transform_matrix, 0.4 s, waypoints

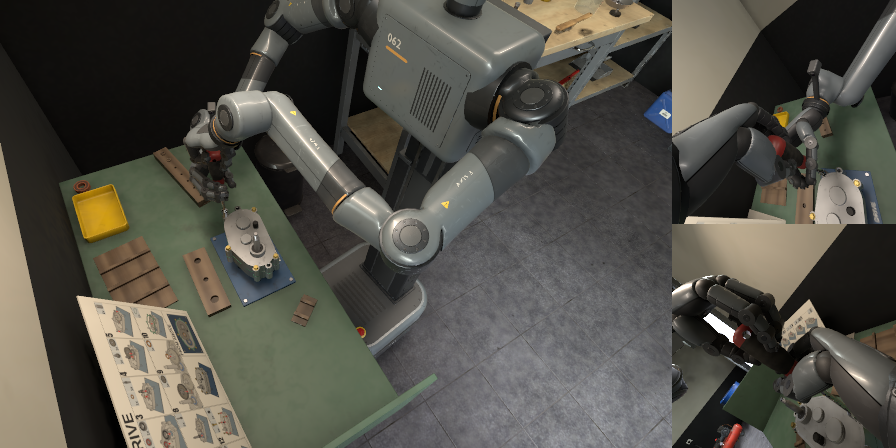R 465 -176 1085, -19 98 0, 98 19 0, 5, tips 17 36 124, 24 58 124, 6 57 124, -14 58 121. L 468 -200 1140, -1 1 -100, -40 92 1, 22, tips 17 -29 122, 25 -66 124, 6 -68 124, -13 -41 62. Base. Camera 698 392 1807, -42 -39 -82, -77 62 10
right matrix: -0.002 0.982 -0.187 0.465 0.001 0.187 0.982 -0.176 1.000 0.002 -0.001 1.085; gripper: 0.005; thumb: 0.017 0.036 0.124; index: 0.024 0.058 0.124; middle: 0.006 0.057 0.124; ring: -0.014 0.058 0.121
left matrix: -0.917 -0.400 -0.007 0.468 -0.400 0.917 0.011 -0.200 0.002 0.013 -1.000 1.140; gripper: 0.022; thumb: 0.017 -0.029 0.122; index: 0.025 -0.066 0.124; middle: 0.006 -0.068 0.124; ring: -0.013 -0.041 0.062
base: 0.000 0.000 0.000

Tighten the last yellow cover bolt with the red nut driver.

right matrix: -0.002 0.982 -0.187 0.465 0.000 0.187 0.982 -0.177 1.000 0.002 -0.001 1.084; thumb: 0.017 0.036 0.123
left matrix: -0.909 0.417 -0.004 0.470 0.417 0.909 0.005 -0.201 0.006 0.003 -1.000 1.141; gripper: 0.009; thumb: 0.017 -0.031 0.122; index: 0.025 -0.065 0.124; middle: 0.006 -0.067 0.123; ring: -0.013 -0.041 0.060
